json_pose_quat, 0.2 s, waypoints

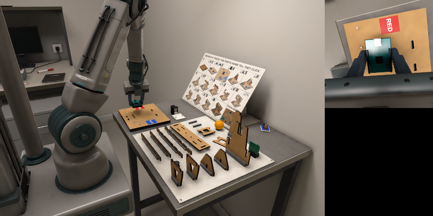R 354 381 943, 3 32 -95, 99 -12 0, 47. Base. Camera 63 -554 1370, 38 82 -43, 90 -43 -1
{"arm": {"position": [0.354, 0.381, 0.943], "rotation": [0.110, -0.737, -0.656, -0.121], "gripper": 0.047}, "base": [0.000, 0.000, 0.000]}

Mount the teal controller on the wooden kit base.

{"arm": {"position": [0.333, 0.411, 0.933], "rotation": [0.114, -0.714, -0.681, -0.117], "gripper": 0.037}}
